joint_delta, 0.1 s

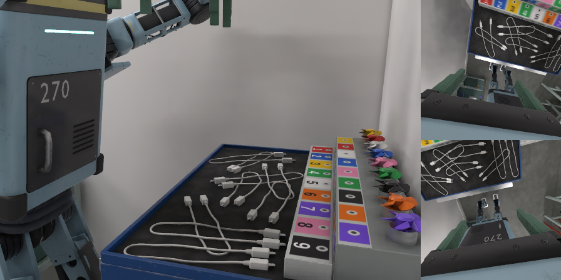R joints 120 23 -63 106 -56 115 -84, 285 -84 373, 0 0 -100, 0 -100 0, 110. L joints 125 44 -78 101 118 -115 65, 367 230 359, 0 0 -100, 0 -100 0, 110. Torso joints 518. Base. Camera 623 -759 310, -27 93 -24, 96 27 0

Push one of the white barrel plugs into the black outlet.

R501498500499500500501500 L500501500500500499499500 B508474511
